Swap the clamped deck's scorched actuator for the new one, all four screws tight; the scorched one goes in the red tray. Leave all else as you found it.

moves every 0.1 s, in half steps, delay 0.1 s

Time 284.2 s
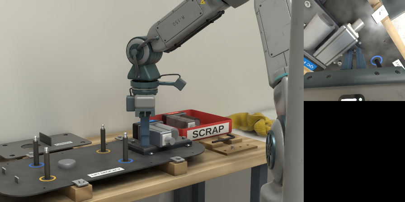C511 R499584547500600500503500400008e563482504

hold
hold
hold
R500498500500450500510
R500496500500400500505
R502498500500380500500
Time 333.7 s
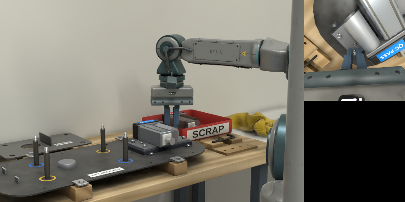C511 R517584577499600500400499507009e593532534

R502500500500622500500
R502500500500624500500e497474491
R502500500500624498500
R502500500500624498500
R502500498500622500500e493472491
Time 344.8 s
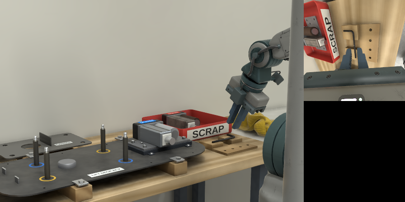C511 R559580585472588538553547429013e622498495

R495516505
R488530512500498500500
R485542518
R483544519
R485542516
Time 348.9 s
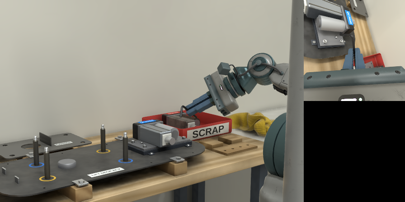C511 R527570582416551516469429564004e636562511

R476498484535438508500
R476498484535438508500
R479498482535438510500
R481500483533438510500
R483502483533440508500
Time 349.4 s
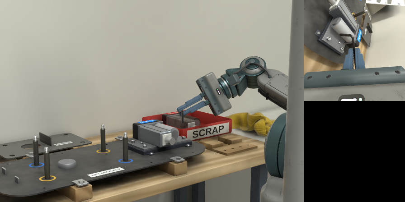C511 R522569578412544481453413515004e623575522

R484506485529446507500
R488512488525456506500
R491524492515474505500
R496530497508488501500
R500522500
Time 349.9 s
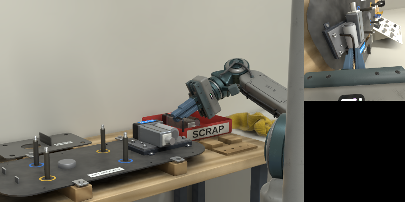C511 R518573575422546459459411479004e609575530

hold
hold
hold
R506498503
R511496504
R510498504
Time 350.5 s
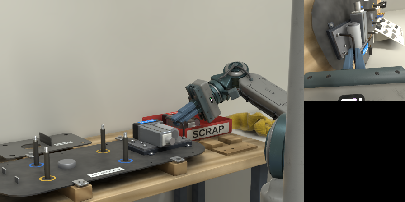C511 R519575575422547458459412478004e609576530

R502502500
R496504499
hold
R496502499
hold
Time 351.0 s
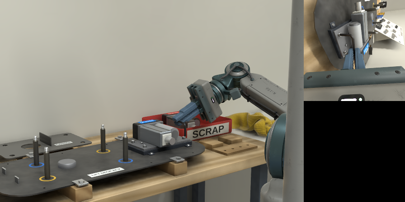C511 R520575576422547458459412478004e609576530

R498504500
R500504500
R500506500
R502508500500500498500
hold
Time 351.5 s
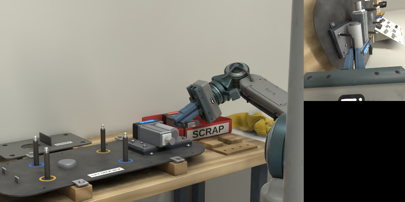C511 R519576576422546458459411478004e609577530

hold
R500504498
R500502498
hold
hold
R498498500
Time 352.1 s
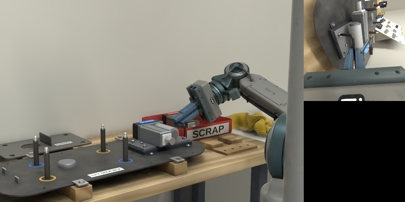C511 R519576576422547458458412478004e609577530

R498494500
R498494500
hold
hold
R502500500
R504500501
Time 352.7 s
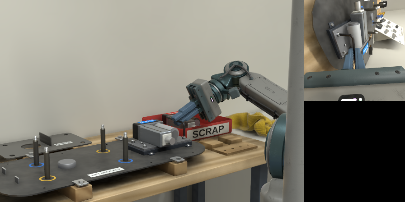C511 R519575576422547458458412478004e609576530

R502502500
R498502500
R496504499
hold
R496502499
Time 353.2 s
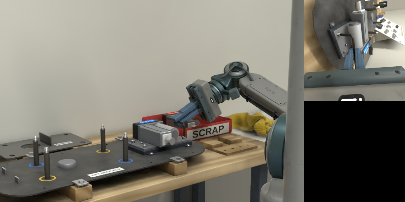C511 R519576576422547458458412478004e609576530

R496502499
R498504498
R500504498
R500506500
R500506500
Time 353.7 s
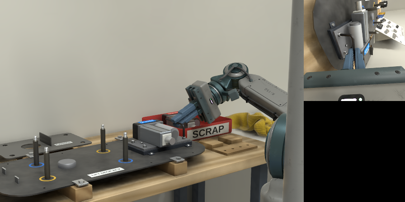C511 R519576576422547458458412478004e609577530

hold
hold
hold
R500500500500500500511
hold
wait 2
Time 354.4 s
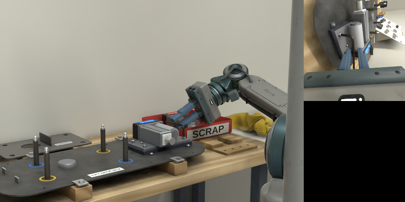C511 R519577576422547458458412478015e609577530

hold
R502498502503500492500
R501498504507500483500
R497502506509498469500
R494506509513498460500
R492508513516498452500
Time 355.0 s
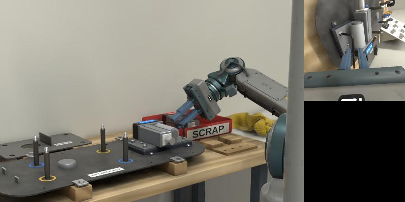C511 R519577576429558460448418474015e608571531

R494508513521498449500
R494506513523496449500
R494504511525496449500
R496504513526496452500e454434510
R496504511526496454500e452442508
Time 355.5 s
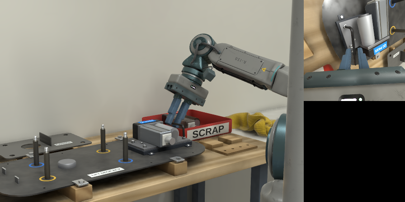C511 R517579580463589473420455461015e598550536

R496504511523496457500e452450506
R496504510521496463500
R497502508515498470500
R499502506512498480500
R499500504506500489500
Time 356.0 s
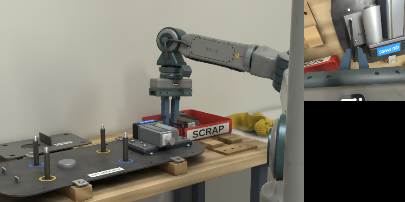C511 R516580582499600491412494453015e587537537

R502500502503502496485
R510498504504514501500
R519496505508530503500
R527496507511546504500
R534496506510554504500e543494487
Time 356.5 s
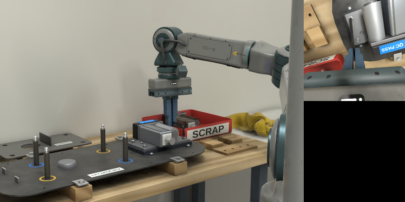C511 R517579584502600497407500462004e588535537

R538498502506560501500e539496488
R538500500500562500500
R539502495498562500500
R538502490498562500500
R537502486498562498500
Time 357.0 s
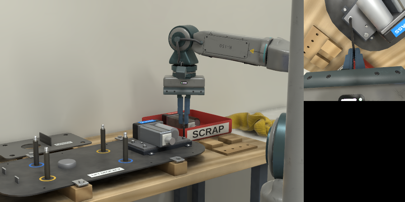C511 R526578585500600502401499513004e597533533

R535502484498562500500e531492485
R534502479496564499500e531494483
R533502475496564499500e529490483
R529502471498564500500e532488481
R528502468498564500500
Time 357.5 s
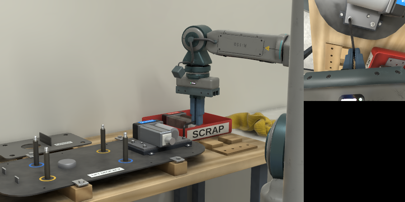C511 R535578581501600502422499562004e606530529

R524502466496562499500
R521502463496562499500
R515502460498564500500
R511502457498564500500e522480477
R507502457496564501500e520482479
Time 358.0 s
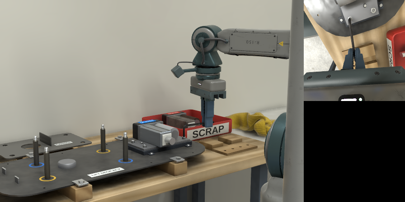C511 R541578574501600502465499594004e613524523

R503502456496564501500e516480480
R497502455498564500500e512474480
R494502454498564500500e507472481
R488502453496564501500e503472482
R483502455496564501500e496470485
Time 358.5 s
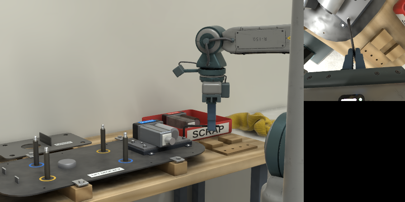C511 R542579565501600502519498598005e616518518

R477500456496564501500e492470487
R473500457496564501500e488470490
R467500458498564502500e481468491
R462500461498564502500e477468492
R457500464497564504500e474470496
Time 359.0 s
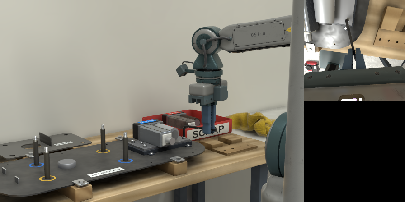C511 R539579556502600501567498574006e614510514

R453500468497564504500
R448500473497564504500
R445500477499562506500
R444500485499562506500
R443500490499562506500e461480504
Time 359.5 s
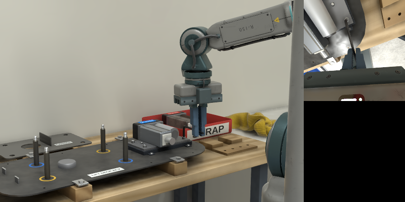C511 R532579550503600500596497528006e606501512

R444500495501554506500e465486504
R450500498501542506500
R461500502501526506500
hold
hold
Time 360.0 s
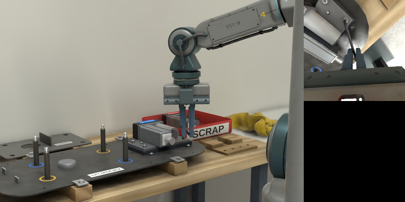C511 R526579549503600498599496489007e599497512

R475500502503494509500
R484500501503484509500
R493502503501470506500
R504502503501462504500
R510502504501466504500
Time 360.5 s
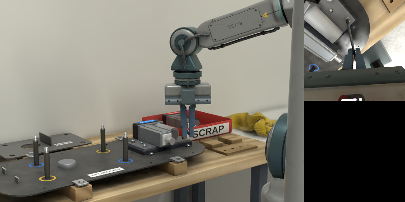C511 R526579549502600499600498502005e601498512

R512502502501476504500
R508502503500486502500
R504500503500496502510e510510504
R502500502500500500509
hold
